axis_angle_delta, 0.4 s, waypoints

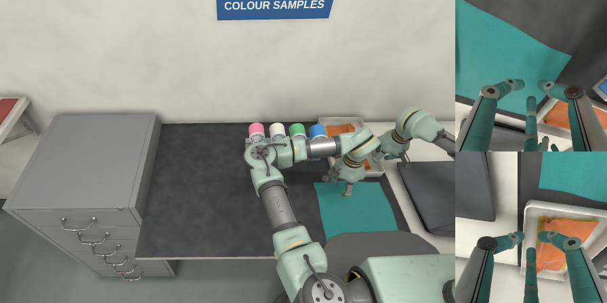R 557 -192 79, 23 -7 -97, 42 91 3, 26, tips 0 -21 146, 18 11 147, -18 10 147. L 431 -10 80, 1 -10 -99, 61 79 -8, 26, tips 0 21 147, 18 -10 147, -19 -10 147. Base. Camera -50 390 892, 63 -1 -78, -4 -100 -2

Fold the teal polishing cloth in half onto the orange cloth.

right position: -14.7 0.3 -1.8; rotation: 0.23 0.31 -0.92 32.9; gripper: 2.6; thumb: 0.0 0.0 0.0; index: 0.0 0.0 0.0; middle: 0.0 0.0 0.0
left position: -3.9 5.5 -1.7; rotation: 0.17 -0.02 -0.98 20.2; thumb: 0.0 0.0 0.0; index: 0.0 0.0 0.0; middle: 0.0 0.0 0.0
base: 0.0 0.0 0.0
